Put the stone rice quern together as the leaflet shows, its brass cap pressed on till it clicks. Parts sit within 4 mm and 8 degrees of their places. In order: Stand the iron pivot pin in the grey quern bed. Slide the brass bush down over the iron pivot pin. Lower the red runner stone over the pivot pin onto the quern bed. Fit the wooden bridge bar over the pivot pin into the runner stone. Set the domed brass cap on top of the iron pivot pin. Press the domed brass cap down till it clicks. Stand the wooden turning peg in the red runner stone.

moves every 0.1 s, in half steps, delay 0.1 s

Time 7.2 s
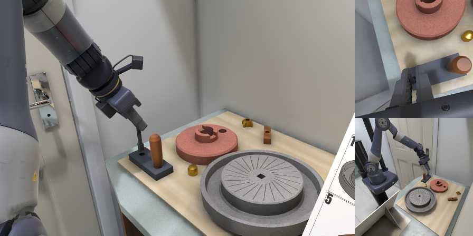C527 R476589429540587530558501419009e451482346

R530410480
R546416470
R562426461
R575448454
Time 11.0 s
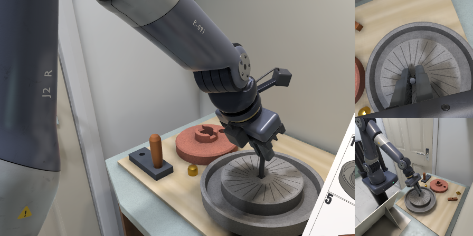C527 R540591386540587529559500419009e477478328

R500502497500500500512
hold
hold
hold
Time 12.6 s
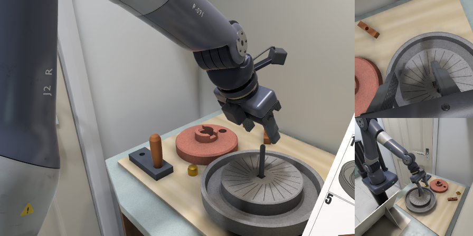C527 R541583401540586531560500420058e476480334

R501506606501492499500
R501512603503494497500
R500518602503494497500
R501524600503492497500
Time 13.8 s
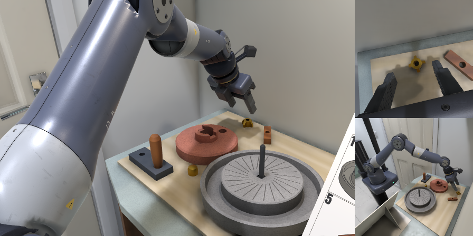C527 R544601462539584537569500428058e486516372

hold
hold
hold
hold
R506508500500502500495
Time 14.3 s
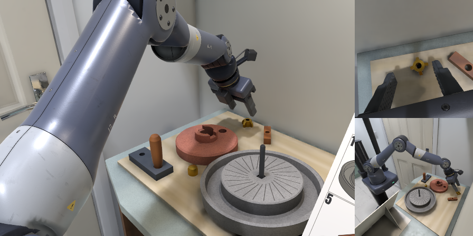C527 R544603462539584538570501428058e486516372

R513522502
R520536503500502500500
R521540505501504499500
R515538505
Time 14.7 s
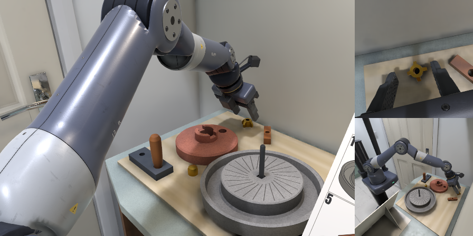C527 R548610463540584537568501427053e488523375

R510526505
R506512503
hold
hold
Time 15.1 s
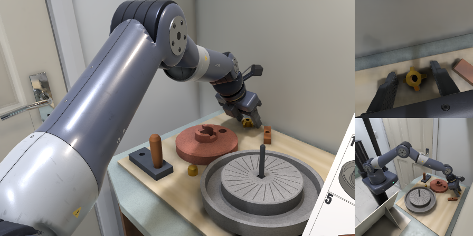C527 R549614465540584537568501426053e489527376

R499498499500500500460
R500498497500500500460
R500498497500500500460
R500496497500500500461
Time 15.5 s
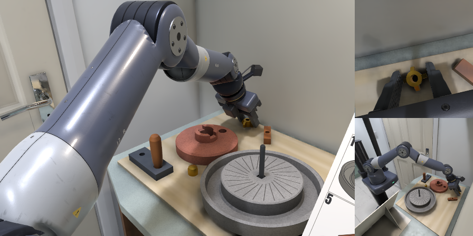C527 R549614465540584537568500426035e489527376

hold
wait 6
R497496497
hold
hold
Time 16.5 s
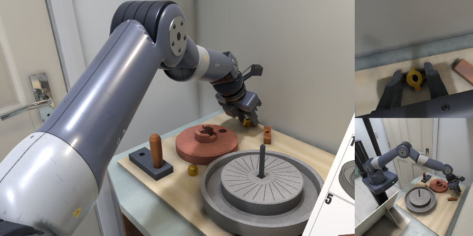C527 R549614465540584537568500426035e489527376

R500498497
R500496497
R500486494
R499470490
R498448474
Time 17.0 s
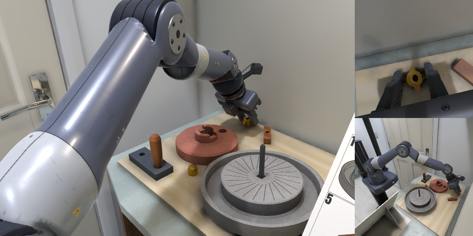C527 R549611464540584537568500426035e489524375

R496432457500502500500
R493424438500504500500
R491430423500504500500
R491436412500504500500
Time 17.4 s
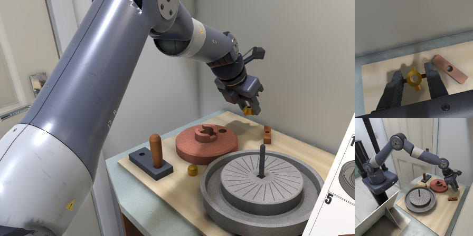C527 R547596452541584537566501425035e486507365

R490446408499506501500
R490452405499506501500
R490454402500506500500
R490458399499508499500
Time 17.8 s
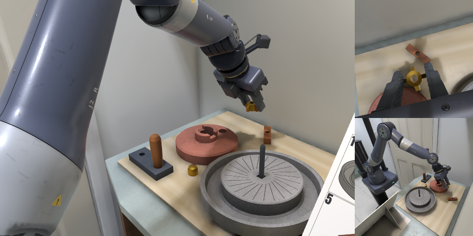C527 R545585432542584535563501422035e481491351

R487462399
R489468398499506501500
R490472396499506501500
R489478398500506500500
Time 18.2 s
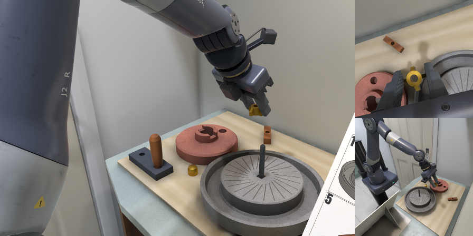C527 R542578410544584533560500420035e476481335

R489484398500506500500
R489494401
R491506415500504500500
R494516445
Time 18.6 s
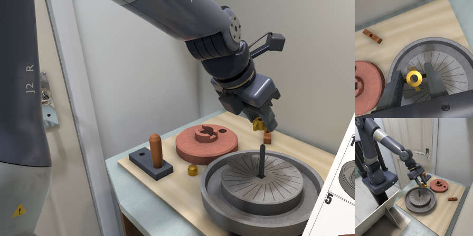C527 R540577389545584532557501418035e470475322

R497520470
R499514490
hold
hold
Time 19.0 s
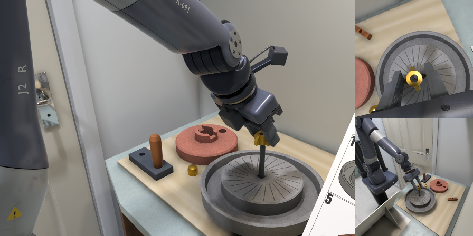C527 R540580386545584531556500417035e470475322

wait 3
R501500499
hold
R499500499
hold
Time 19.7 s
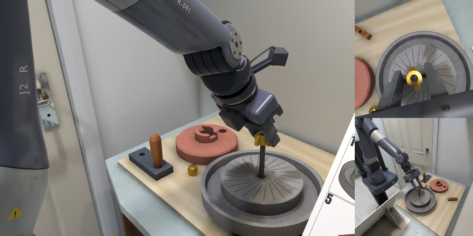C527 R540581386545584531556500417035e470475322

hold
hold
R501502499499500501500
R503506500
R503510500
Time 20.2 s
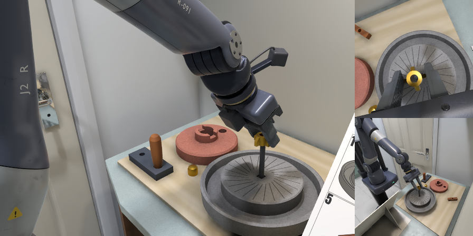C527 R540581386545584530556500417035e471475322

R501510499
R500510497
R499506499
R499502499
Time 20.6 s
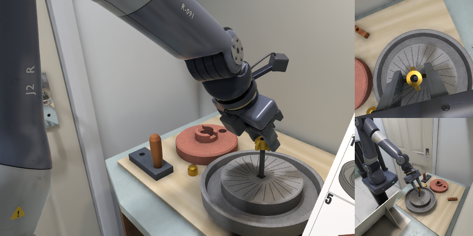C527 R540583386545584530556500417035e472476323

hold
hold
R500508497
R500520497
R499534499
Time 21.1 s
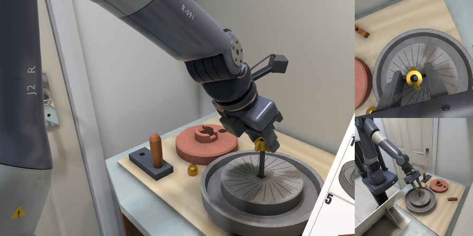C527 R540585386545584531556500417035e473476325

R499546499
R500552497499500499500
R500548497
R499538499
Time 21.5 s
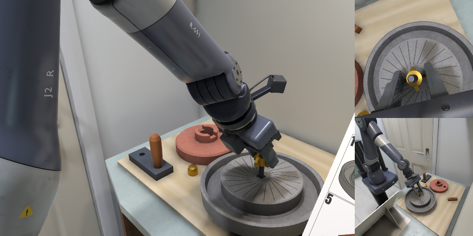C527 R540595386545584530557499418035e478480331

R499524499
R500512497
R500504497500500500512
hold
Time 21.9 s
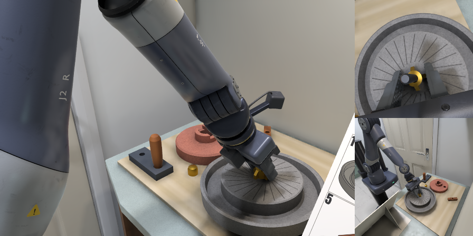C527 R540600386545584530557499418035e480481333

hold
hold
hold
hold
R492492494500500500533
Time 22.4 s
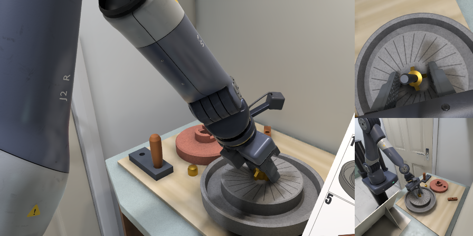C527 R540600386545584530557499418047e480481333

R479480490
R461462490
R445450500
R436448525499494501500
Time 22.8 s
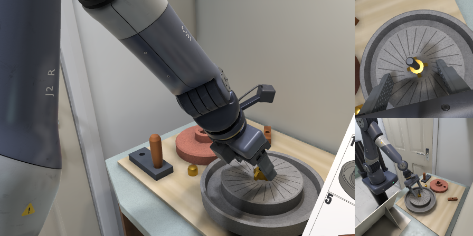C527 R532593385545584530557499417078e473477328

R436454552499490501500
R444464575500486503500
R451476588500484503500
R459486596499482501500
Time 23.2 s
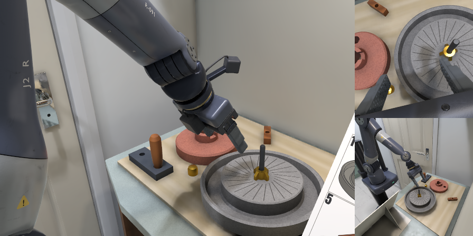C527 R520585400541585534564499423080e466476328

R465496599501482501500
R472506598501482501500
R477516598501482501500
R485530589501486501500
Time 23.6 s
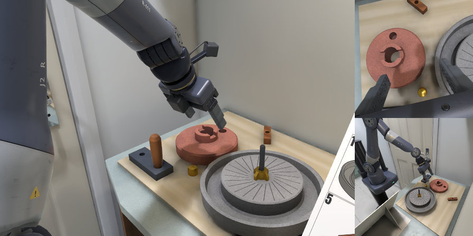C527 R513586423536585538574500433080e467481341

R492538573503488500500
R500536547
R502528520
R501514504500498500500
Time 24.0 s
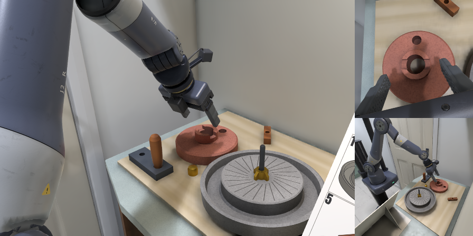C527 R512594434533585541577500436080e470488351

hold
hold
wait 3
R502496496
hold
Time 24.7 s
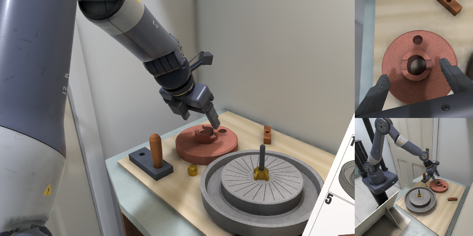C527 R512594434533585541578500437080e470488352

hold
hold
R504510502
R510524505503502500500
R514536509
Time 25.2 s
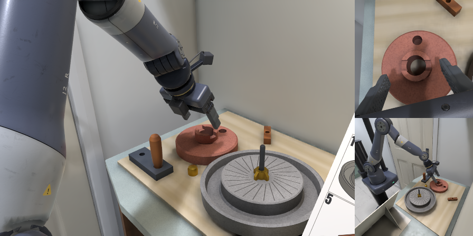C527 R513596435533585541578500437080e471490353

R514542512
R512538510
R508528506
R504514502
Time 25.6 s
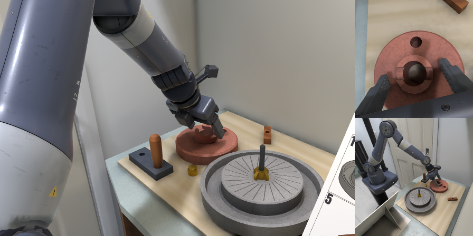C527 R516605437533585541577501436080e474495359

R501504499
hold
R500498497500500500460
R500498497500500500460
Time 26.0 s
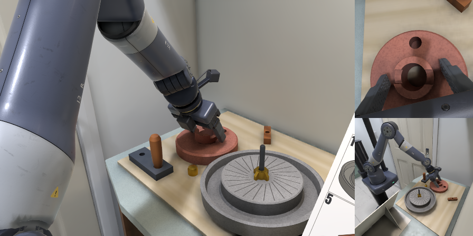C527 R516606438533585541577501436079e474495359

R500498497500500500460
R500498497500500500460
R500498497500500500460
R502498496500500500490
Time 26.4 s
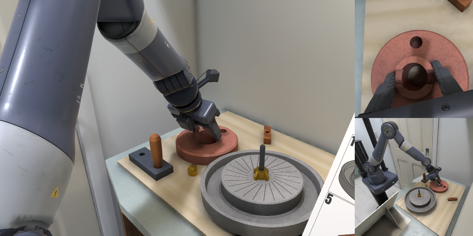C527 R516606438533585541577500437058e474495359

R500498497500500500490
R500498497500500500490
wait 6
R502484496
R503468494501502499500
R506440492501514499500
R507418485503526500500
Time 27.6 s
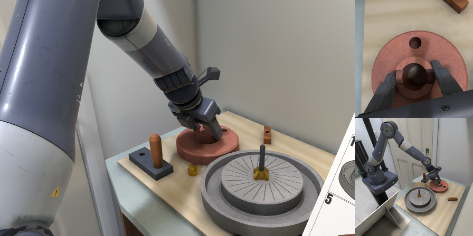C527 R517602437535585539574500433057e473493357

R510416479503534497500
R512436469500536500460
R512460475500528500460
R506482486500514500460
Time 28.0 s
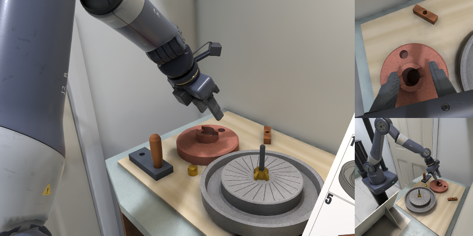C527 R520587432544585531556501417039e469487350

R500496494499504499461
hold
hold
R500498497500500500540
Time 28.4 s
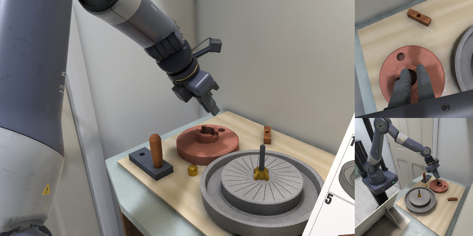C527 R520587432545584529555500416003e469487350

R500498497500500500540
R500498497500500500540
R500498497500500500540
R500498497500500500540
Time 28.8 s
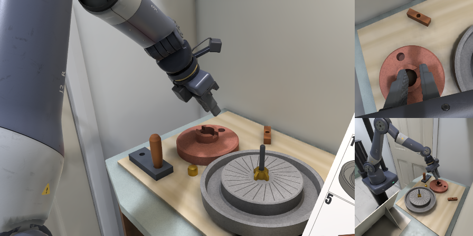C527 R520587432545584529555500416030e469487350

R500498497501500501540
R500498497501500501540
R500498497500500500537
hold
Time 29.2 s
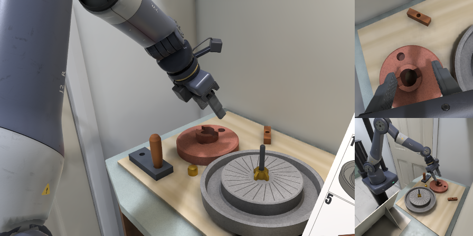C527 R520587431544585529555500416066e469487350

hold
hold
hold
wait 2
R500510500500506500500
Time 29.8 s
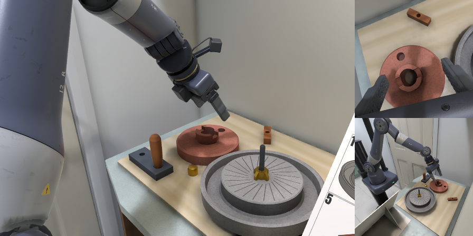C527 R519587432544585529555500416085e469487350

R497520503499512501500
R494528508498522504500
R494528514497530506500
R493530515497532506500
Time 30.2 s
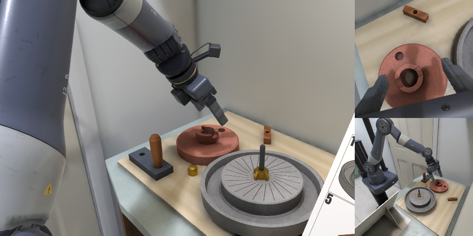C527 R519592433546586523544500410085e469492357

R491532514497532506500
R494542508498524504500
R496550504500512503500
R499544499
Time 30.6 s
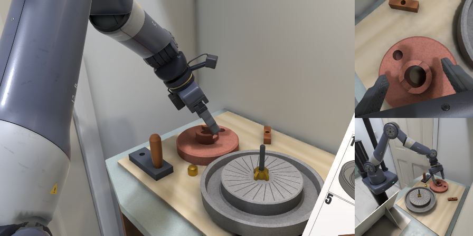C527 R517599436546588513526500403085e469498363

R500534497
R500516497
hold
hold
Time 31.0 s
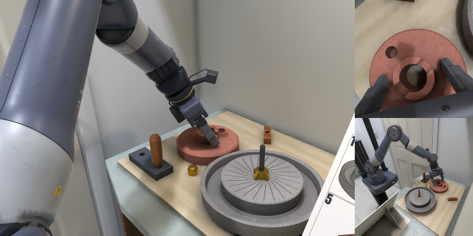C527 R517606436546588512525500403085e470501367

R499498499500500500460
R500498497500500500460
R500498497500500500460
R500498497500500500460
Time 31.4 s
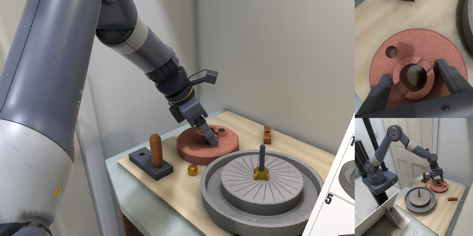C527 R517606436546588512525500403064e470501367

R499498499500500500460
R500498497500500500460
R500498497500500500490
R500498497500500500490
R500498497500500500490
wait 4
R500496497
R500492497500500503500
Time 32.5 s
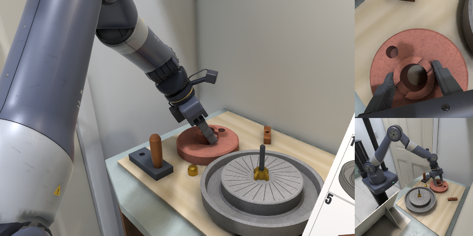C527 R517606437546588512525500403058e470501367

R500488497
R500482497
R500478497
R499474499
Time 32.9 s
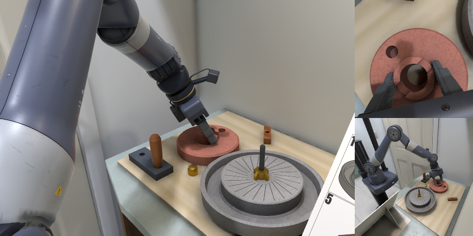C527 R517606436544589511525500403058e471501366

hold
R496476498
hold
hold
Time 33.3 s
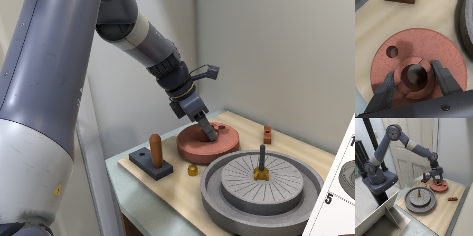C527 R517603436544589512525500403058e470500365

R499486499
R499480499
R497472497
R497468497
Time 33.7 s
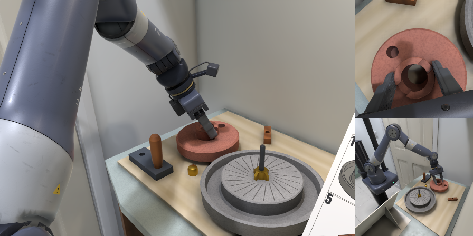C527 R517601437544589512525500403058e470499364

R497472497
R499478496500500497500
R500482497
R499486499501500499500
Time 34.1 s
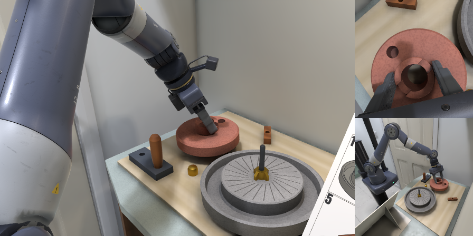C527 R517598436545588511525500403058e469498363

hold
hold
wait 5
R497488497500502500500
R497486497500506500500
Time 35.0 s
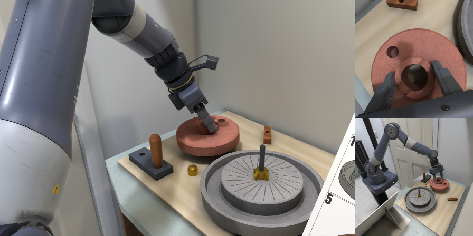C527 R517598437545589511524500403058e469498363

R499484496501508499500
R499482496501512499500
R499480493501516499500
R500478492500522500500
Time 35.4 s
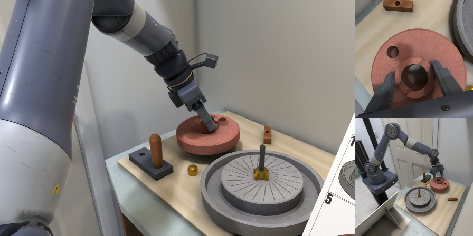C527 R517596436546588508515501401058e469498364

R502474487499526499500
R503472483500530497500
R505468479501532499500
R508466476500534500500
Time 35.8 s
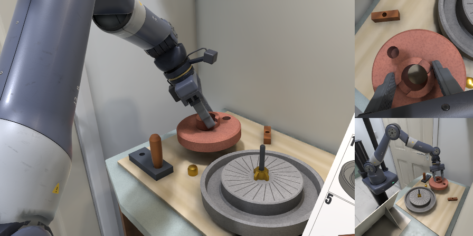C527 R518593433547588497493500400058e469499364

R509464472500536500500
R511462468500538497500
R512458464500536497490
R514478459499536501460
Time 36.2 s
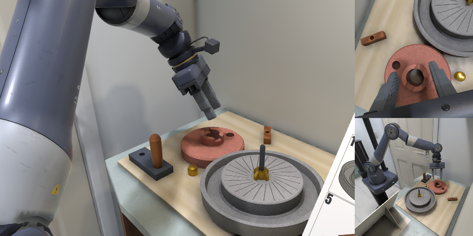C527 R521585427544588485465501406047e470498363

R511490473499522501460
R503498489500506500462
hold
R500498497500500500500
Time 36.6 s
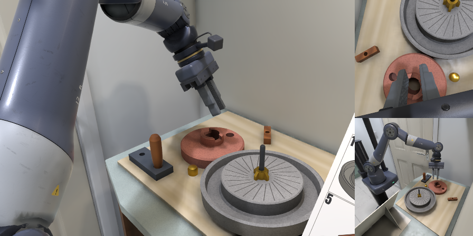C527 R522584423542589480456501410011e471497362

hold
hold
R499506501500496500540
R497514503500492500540
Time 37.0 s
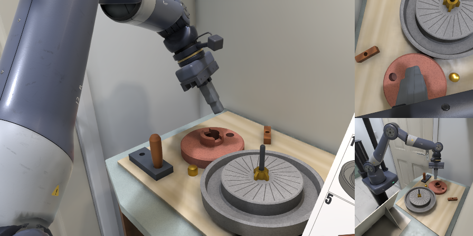C527 R522584424542589480457500410004e472498363

R497518508500484500540
R495518513500478500540
R493518515500474500540
R492518518500472500540
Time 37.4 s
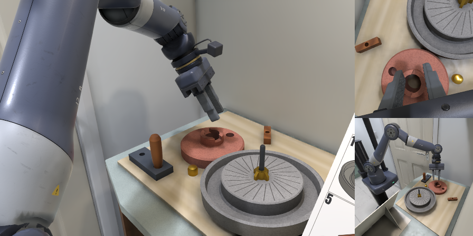C527 R521589427545588486471500404040e471498363

R492518518500472500538
R492518518501474501500
R493518515503476500500
R494520511501480499500
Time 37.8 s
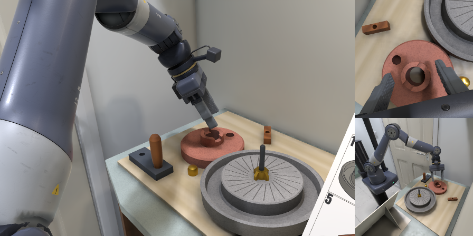C527 R520593431546588496490500400076e470499364

R497520506500488500500
R499518501500494500500
hold
R499500499
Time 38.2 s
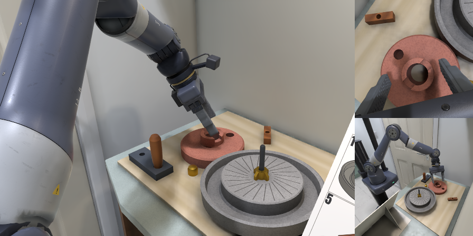C527 R519597433547588498497500400078e470500365

R500498497
hold
R500500497
R502510496500498500500
R503520494501496501500
R503526494
